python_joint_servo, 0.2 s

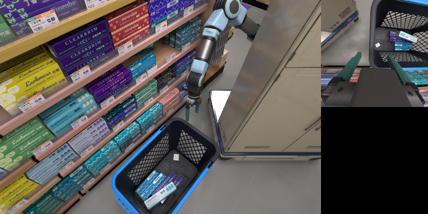R joints 1 50 44 102 -35 38 -80, 621 191 492, -3 22 -98, 68 72 14, 80. Torso joints 290. Camera 792 799 1402, 1 -59 -81, -100 0 -1
arm.servo_j([0.021, 0.871, 0.775, 1.778, -0.603, 0.661, -1.392])
arm.gripper.move(0.080)
torso.move(0.290)

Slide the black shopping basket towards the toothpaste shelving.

arm.servo_j([0.024, 0.864, 0.780, 1.779, -0.596, 0.668, -1.394])
torso.move(0.265)
